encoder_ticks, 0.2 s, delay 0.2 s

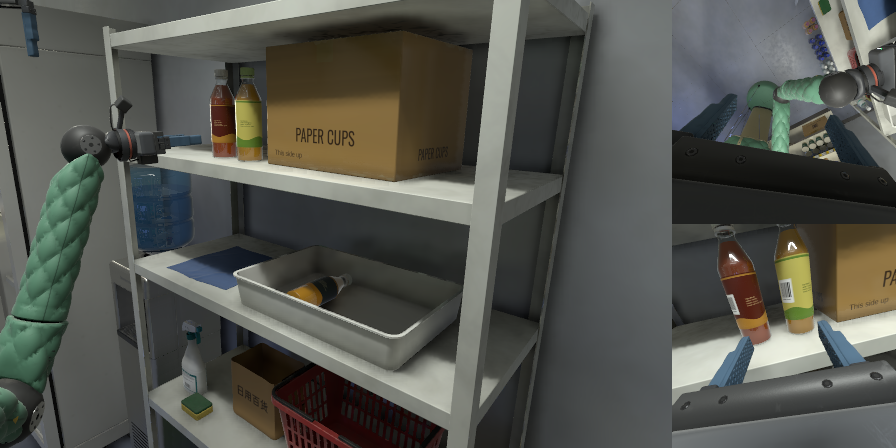R joints 50 -10 9 110 119 65 9, 852 -421 414, 59 -81 5, -81 -59 4, 80. L joints 142 7 -113 70 -37 97 -125, 730 -118 584, 0 0 -100, 0 -100 0, 110. Torso joints 858. Camera -178 -658 486, 96 -10 -26, -10 -99 2
2612,1937,2149,3303,3407,2788,2150,80,3668,2124,758,2842,1622,3151,628,110,858

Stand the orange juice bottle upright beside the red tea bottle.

2579,1952,2186,3383,3426,2941,2059,86,3668,2124,758,2839,1622,3152,627,110,857
